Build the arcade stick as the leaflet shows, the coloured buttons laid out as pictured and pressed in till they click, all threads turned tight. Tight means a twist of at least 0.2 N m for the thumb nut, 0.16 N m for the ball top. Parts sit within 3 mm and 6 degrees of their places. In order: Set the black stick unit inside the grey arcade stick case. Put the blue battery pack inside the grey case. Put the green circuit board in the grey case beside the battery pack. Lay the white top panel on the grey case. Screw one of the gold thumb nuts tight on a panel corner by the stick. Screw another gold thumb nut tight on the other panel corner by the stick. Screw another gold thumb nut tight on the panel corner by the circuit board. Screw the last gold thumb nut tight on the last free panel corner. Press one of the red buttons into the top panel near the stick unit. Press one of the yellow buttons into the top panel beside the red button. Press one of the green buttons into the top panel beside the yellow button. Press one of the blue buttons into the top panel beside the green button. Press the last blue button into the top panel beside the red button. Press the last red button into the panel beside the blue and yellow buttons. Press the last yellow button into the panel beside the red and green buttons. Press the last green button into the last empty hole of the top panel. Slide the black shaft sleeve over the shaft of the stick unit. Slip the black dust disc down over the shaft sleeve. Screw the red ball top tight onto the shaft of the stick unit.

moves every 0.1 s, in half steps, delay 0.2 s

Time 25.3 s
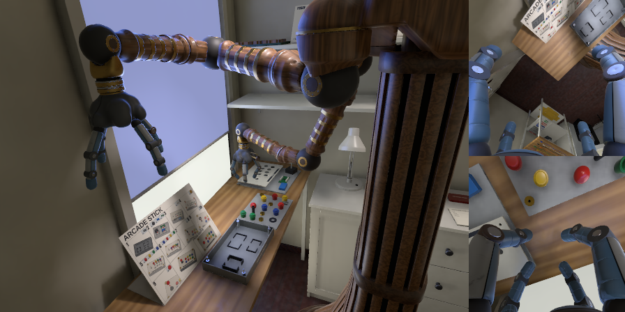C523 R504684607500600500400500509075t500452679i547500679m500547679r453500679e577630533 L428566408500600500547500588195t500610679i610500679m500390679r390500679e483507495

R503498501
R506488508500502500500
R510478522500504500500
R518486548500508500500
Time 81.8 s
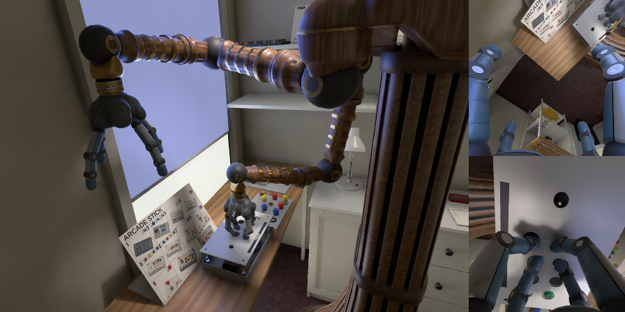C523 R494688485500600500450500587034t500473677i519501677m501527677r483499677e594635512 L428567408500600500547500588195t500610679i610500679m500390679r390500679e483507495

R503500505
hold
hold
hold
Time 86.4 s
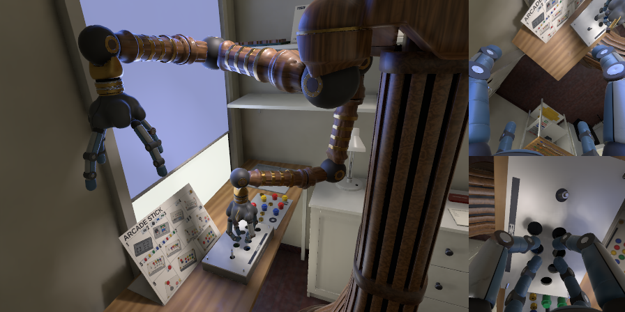C523 R496695489498600498445501583040t500470677i527501677m501530677r474500678e598635514 L428567407500600500547500588195t500610679i610500679m500390679r390500679e483507495

R545500595503428501500t500501500i497500499m499497499r504500499
R547500594502428499500t500505497i490500496m499491496r510500495
R546500592503428498500t500501500i499500500m500499500r501500500
R543500592504428499500t500499501i503500502m500502502r496500502e533500516
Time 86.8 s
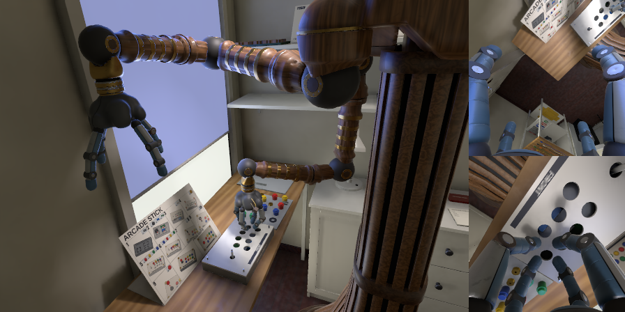C523 R505693508498600498411499546035t500473678i526500678m500527678r475500678e608636516 L428567408500600500547500588195t500610679i610500679m500390679r390500679e483507495

R543500592504428499500
R540506587502434499500
R537518579502442499500
R528528556502456499500
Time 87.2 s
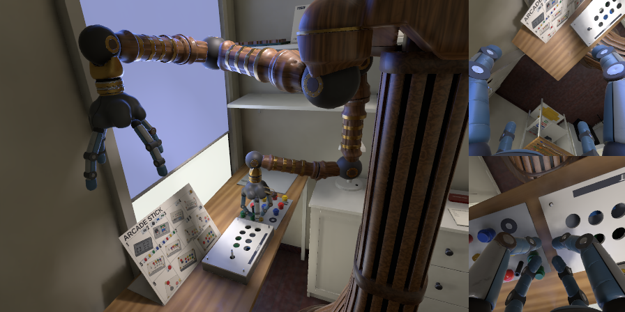C523 R514694528499600499400499493034t500473679i526500679m500527679r474500679e617636519 L428567408500600500547500588195t500610679i610500679m500390679r390500679e483507495

R515534526503478501500
R504530507503494501500
hold
hold
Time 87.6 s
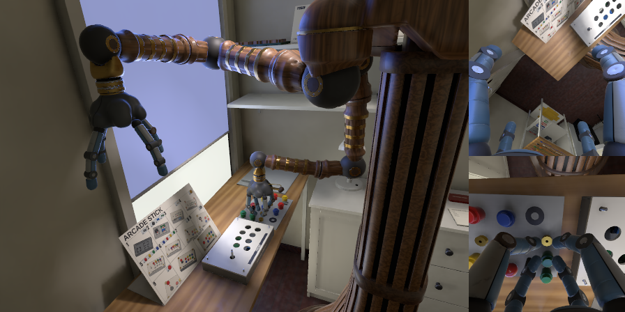C523 R519700538500600500405500467034t500473679i527500679m500527679r473500679e622636520 L428566408500600500547500588195t500610679i610500679m500390679r390500679e483507495

hold
hold
R504514499
R505526497
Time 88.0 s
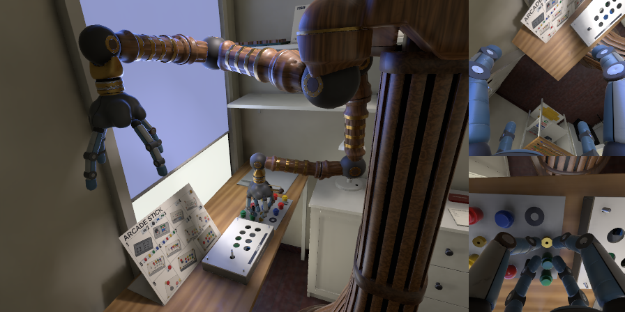C523 R519701538500600500405500467034t500473679i527500679m500527679r473500679e622636520 L428567408500600500547500588195t500610679i610500679m500390679r390500679e483507495

R503528498
R502526499
R503526501
R503522501
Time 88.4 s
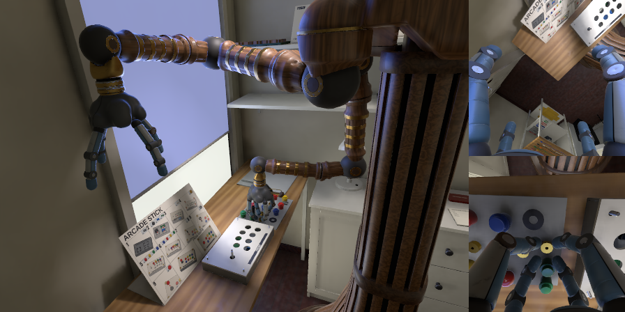C523 R519706538500600500405500468034t500473679i527500679m500527679r473500679e622636520 L428566408500600500547500588195t500610679i610500679m500390679r390500679e483507495

R502512499
R502502499
Rt500505500i495500500m500495500r505501500
hold
Rt500505500i495500500m500495500r505500500
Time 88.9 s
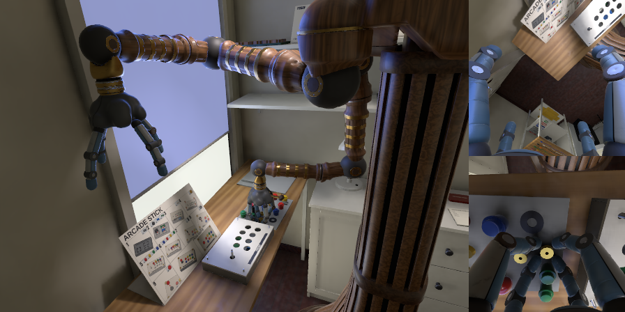C523 R519710538500600500405500468034t500473679i526500679m500527679r473499679e622636520 L428566408500600500547500588195t500610679i610500679m500390679r390500679e483507495

Rt500505500i495500500m500495500r505500500
Rt500504500i495500500m500495500r505500500
Rt500501500i499500500m500499500r501500500
Rt500503498i495500497m500495497r505500497
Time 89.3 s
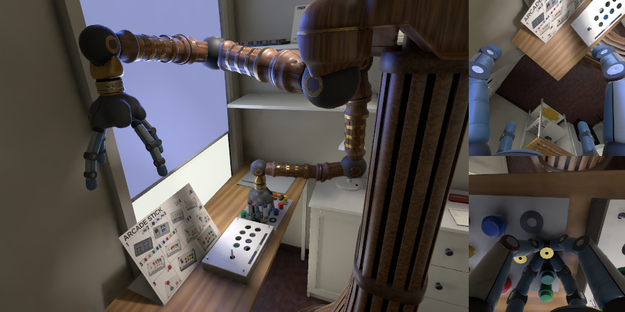C523 R519710538500600500405500468023t500479679i521500679m500522679r478500679e622636520 L428567408500600500547500588195t500610679i610500679m500390679r390500679e483507495

Rt500506496i491500494m500491494r509500494
Rt500508495i488500493m500488493r512500493
Ri489500494m500489494
Rt500507497i490500495
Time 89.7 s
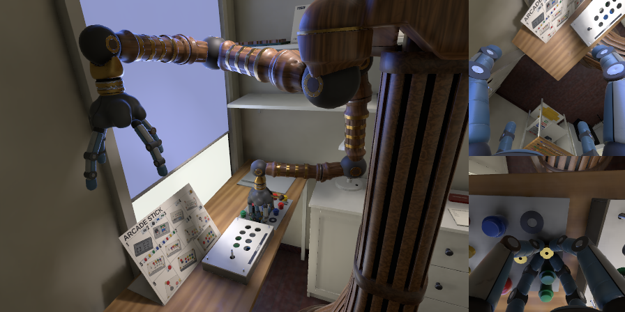C523 R519710538500600500405500468020t500480678i520500678m500520678r480500678e622636520 L428567408500600500547500588195t500610679i610500679m500390679r390500679e483507495

Rr511501495
hold
hold
R502480499
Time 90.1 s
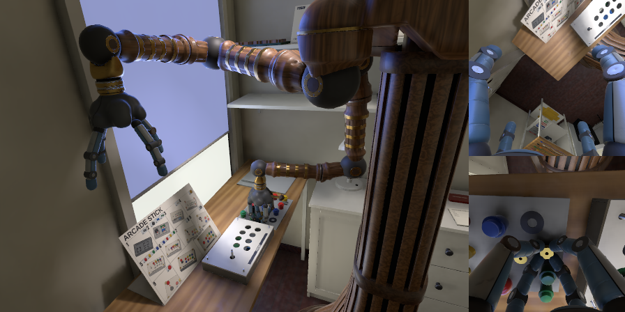C523 R519710538500600500405500468019t500481678i519500678m499520678r480499678e622636520 L428566408500600500547500588195t500610679i610500679m500390679r390500679e483507495

R502458496500498500500
R504436488500490500500
R506426477500480500500
R510434457500462500500
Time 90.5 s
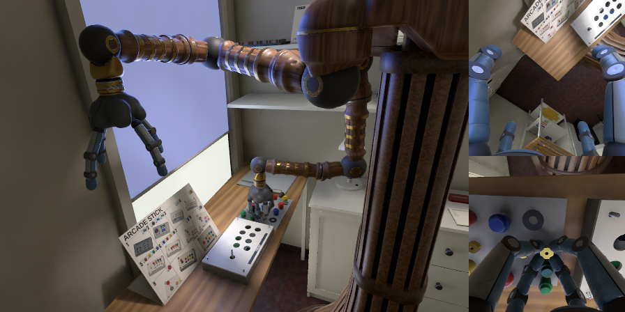C523 R519704537500600500406500466019t500481678i519500678m499520678r480499678e623636520 L428567408500600500547500588195t500610679i610500679m500390679r390500679e483507495

R513450438500446500500
R515470422499434498500
R516488414499424498500
R512498412499420498500
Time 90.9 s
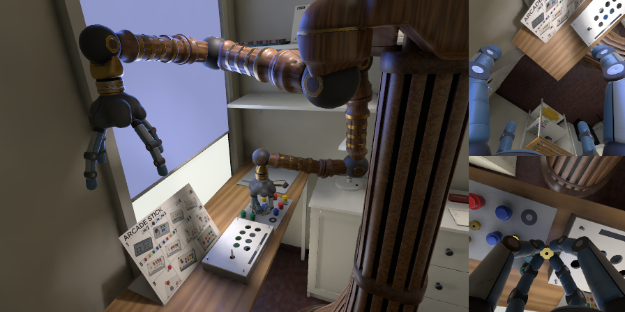C523 R521691527499600500422500438019t500481678i519500678m499520678r480499678e625635521 L428566408500600500547500588195t500610679i610500679m500390679r390500679e483507495

R505498412500422500500t500507496i490498495m502490495r511502494
R498498412500422500500
R489500413500422500500
R480500414497422499500
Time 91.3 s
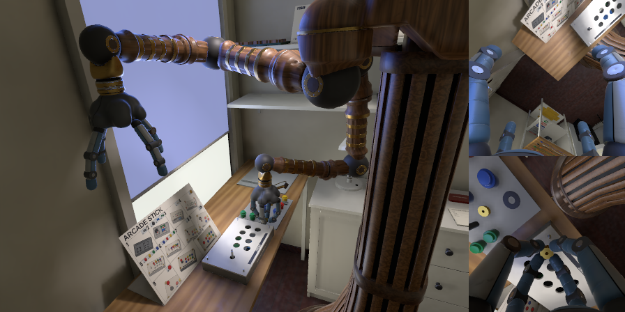C523 R523691507500600501471501404019t500481678i519500678m500520678r480500678e626635523 L428566408500600500547500588195t500610679i610500679m500390679r390500679e483507495

R473498417497422499500
R467498419500422500500
R460498420500422500500
R459498419498422501500
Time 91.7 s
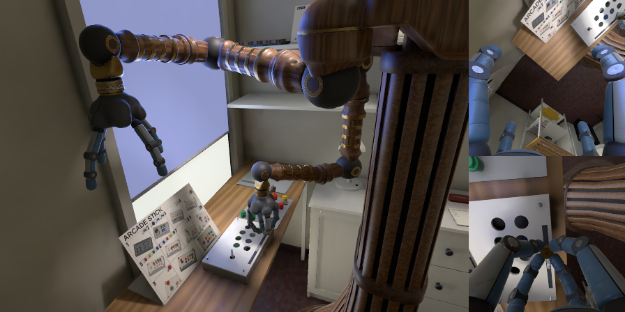C523 R517691489500600500530500405020t500481678i519499678m500520678r480500678e617636521 L428567408500600500547500588195t500610679i610500679m500390679r390500679e483507495

R459498419498422501500
R460498420498422501500
R460498420498422501500
R460498420498422501500
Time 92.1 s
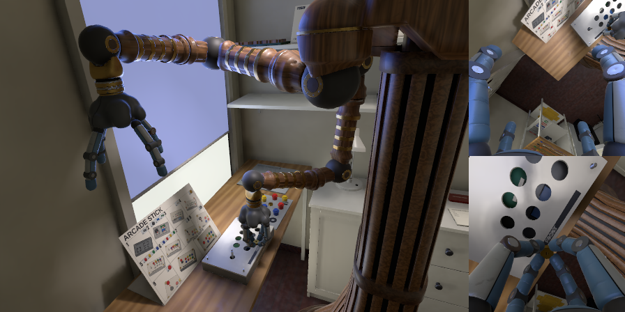C523 R508691471501600501579500439020t500481678i519499678m500520678r480500678e604636513 L428567408500600500547500588195t500610679i610500679m500390679r390500679e483507495

R462498422498422501500
R462498427498426501500e446484457
R468504435498434501500i490500495m500490495r511500495
R482518459498460501500
